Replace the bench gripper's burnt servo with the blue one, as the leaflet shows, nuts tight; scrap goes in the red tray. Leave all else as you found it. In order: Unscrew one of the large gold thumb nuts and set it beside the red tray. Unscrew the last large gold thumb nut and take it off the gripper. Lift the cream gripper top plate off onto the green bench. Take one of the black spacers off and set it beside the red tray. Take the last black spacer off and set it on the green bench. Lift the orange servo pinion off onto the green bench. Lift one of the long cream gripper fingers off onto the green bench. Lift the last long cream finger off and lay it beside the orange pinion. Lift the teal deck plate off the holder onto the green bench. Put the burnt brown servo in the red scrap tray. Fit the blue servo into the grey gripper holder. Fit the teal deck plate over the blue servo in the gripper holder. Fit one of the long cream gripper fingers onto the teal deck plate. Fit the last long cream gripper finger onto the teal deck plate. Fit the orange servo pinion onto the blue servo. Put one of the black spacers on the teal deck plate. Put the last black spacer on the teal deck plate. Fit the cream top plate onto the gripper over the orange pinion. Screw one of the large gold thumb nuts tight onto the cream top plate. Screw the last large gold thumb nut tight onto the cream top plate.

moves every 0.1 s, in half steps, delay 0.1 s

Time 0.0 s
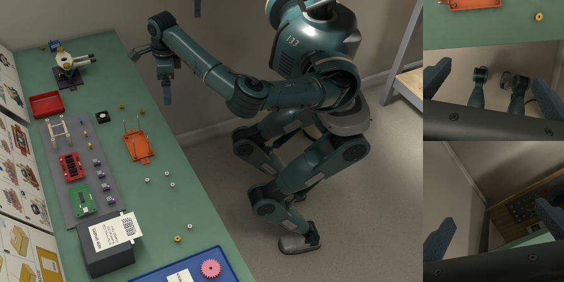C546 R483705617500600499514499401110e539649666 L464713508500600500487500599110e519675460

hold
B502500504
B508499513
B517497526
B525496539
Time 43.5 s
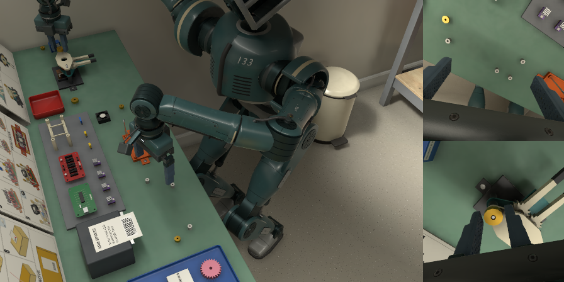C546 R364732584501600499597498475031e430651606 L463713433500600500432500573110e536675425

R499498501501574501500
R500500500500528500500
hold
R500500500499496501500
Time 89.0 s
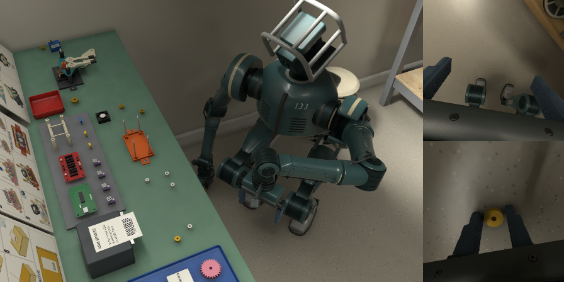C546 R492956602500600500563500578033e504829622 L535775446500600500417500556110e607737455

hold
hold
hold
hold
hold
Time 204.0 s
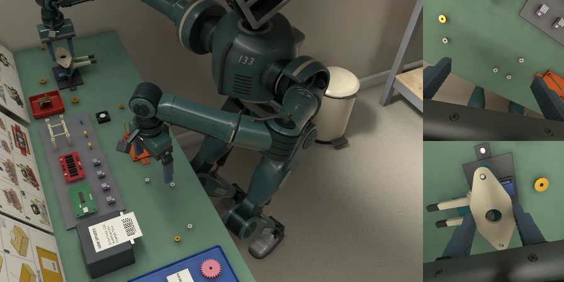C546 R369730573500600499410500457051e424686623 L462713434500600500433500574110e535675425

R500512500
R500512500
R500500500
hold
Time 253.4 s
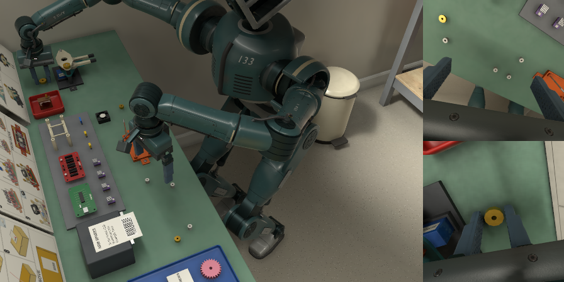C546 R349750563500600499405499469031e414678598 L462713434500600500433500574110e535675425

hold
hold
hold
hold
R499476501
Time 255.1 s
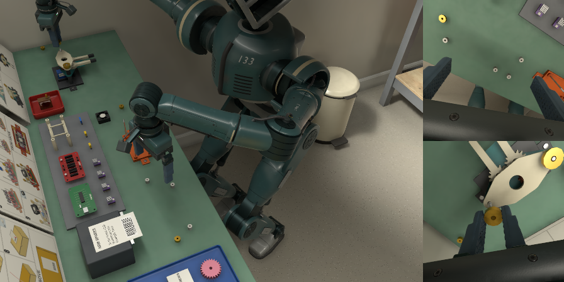C546 R363724584500600498502498400023e426679623 L462713434500600500433500574110e535675425

R503516503
R500508500
hold
hold
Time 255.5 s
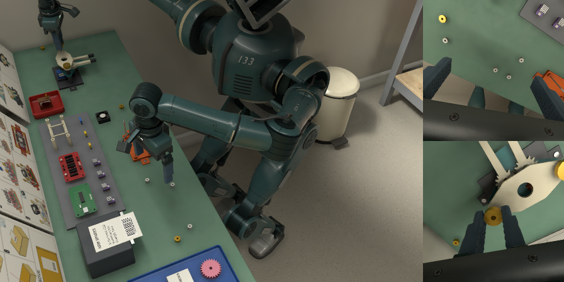C546 R364727585500600499508499400023e426682625 L462713434500600500433500574110e535675425

R500500500
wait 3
R499502499499500501500
R499504499
R499508499
R500510500
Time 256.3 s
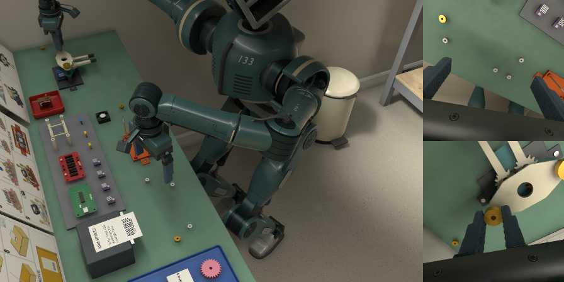C546 R364728585500600498508498400023e427682625 L462713434500600500433500574110e535675425

R500512500
R500512500
R500510500
hold
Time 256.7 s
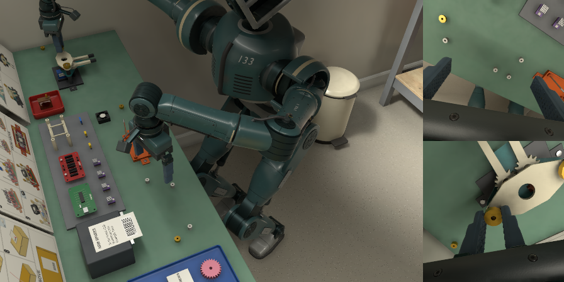C546 R364730585500600498508498400022e427683626 L462713434500600500433500574110e535675425

R501502501
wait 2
R501502501500546500500
R501502501499592499500
R501502501499606499500
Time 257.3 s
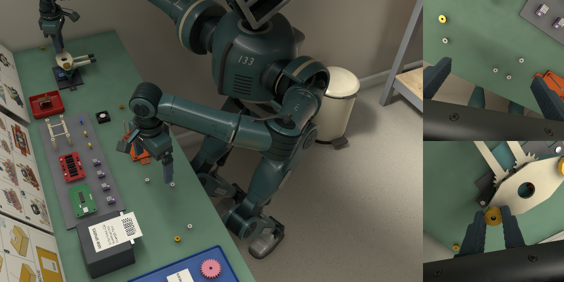C546 R364731585500600498504498400022e427683626 L462713434500600500433500574110e535675425

R501502501499610499500e497504500
R501502501499610499500
R501502501499610499500
R501502501500608500500
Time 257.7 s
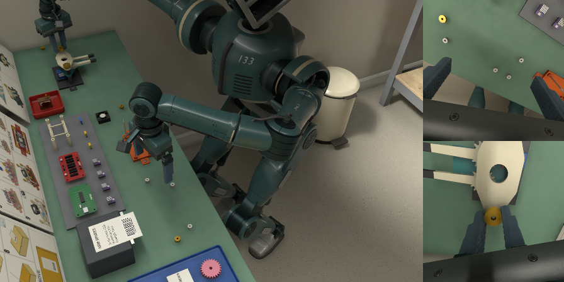C546 R364731585500600498424498436022e426683626 L462713434500600500433500574110e535674425

R501502501500608500500
R501502501499610499500
R501502501499608499500e501502501
R501502501500608500500
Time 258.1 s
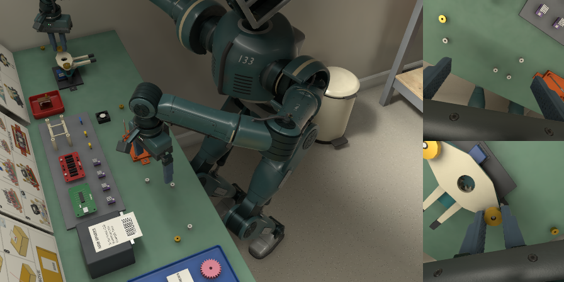C546 R364731585500600498401500513022e427681625 L462713434500600500433500574110e535674425

R501502501500610500500
R501502501499608499500
R501502501499608499500e500500500
R501502501499610499500
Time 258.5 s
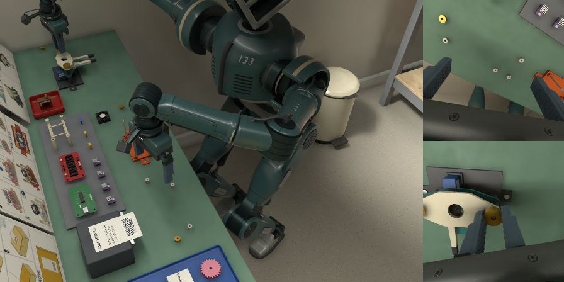C546 R364731584500600498441502581022e427681625 L462713434500600500433500574110e535675425

R501502501499610499500
R501502501499608499500e501500501
R501502501499608499500
R501502501499610499500
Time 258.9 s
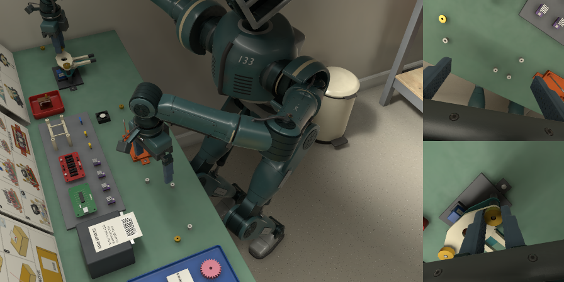C546 R364731584500600498509502600022e427680625 L462713434500600500433500574110e535675425

R501502501499610499500e501500501
R501502501499610499500
R501502501499608499500
R501502501499608499500e500500500
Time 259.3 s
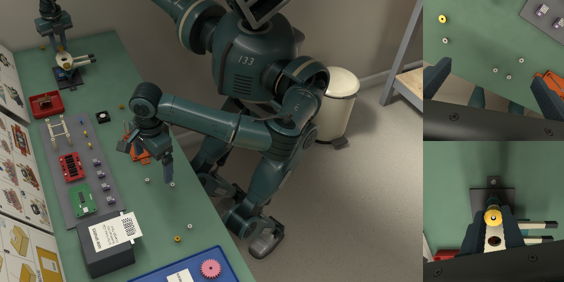C546 R364731584500600498585501552022e427680625 L462713434500600500433500574110e535675425

R501502501499610499500
R501502501499610499500
R501502501500604500500
R501502501500564500500
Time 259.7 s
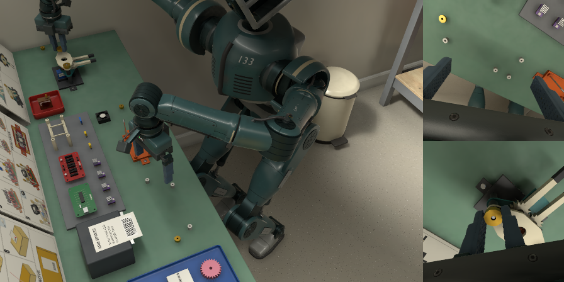C546 R364731584500600498596500473022e427679625 L462713434500600500433500574110e535675425

R501502501500522500500
hold
hold
R500500500
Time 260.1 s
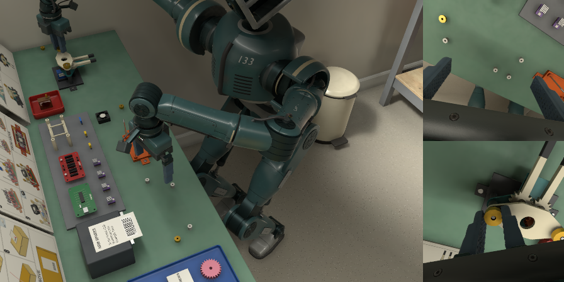C546 R364731584499600498585499447022e427678625 L462713434500600500433500574110e535675425

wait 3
R500500500500500500510
R500500500500500500509
hold
hold
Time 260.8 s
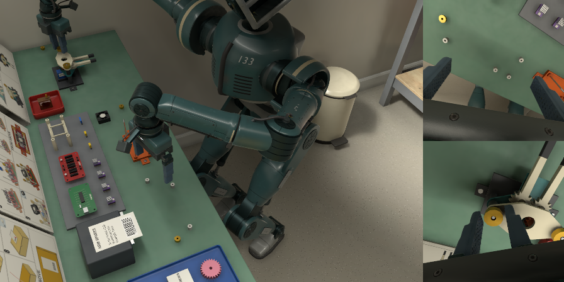C546 R364731584499600498585499447031e427678625 L462713434500600500433500574110e535675425

R500500500500496500500
R501500501500462500500
R501502501501418499500
R501502501501394499500
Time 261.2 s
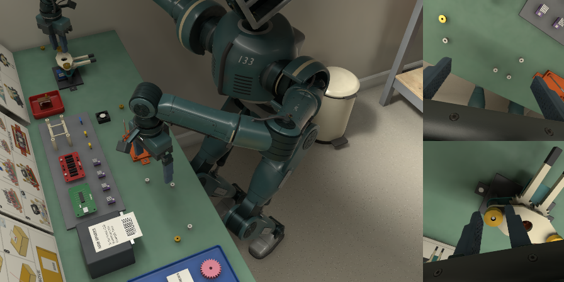C546 R364731584500600498594500466031e428678625 L462713434500600500433500574110e535675425

R500502500500390500500
R500500500500390500500e497514503
R500500500500388500500
R500502500500388500500
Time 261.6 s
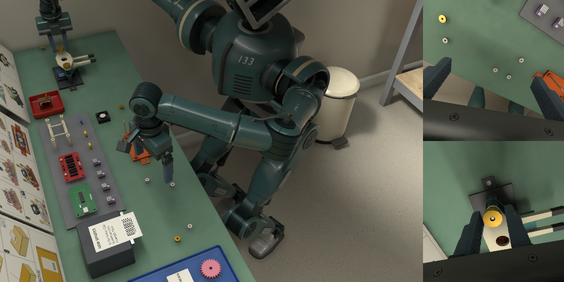C546 R364731585500600498593501537031e427679625 L462713434500600500433500574110e535675425

R500500500501388501500
R500500500501388501500
R500500500500390500500
R500500500500388500500
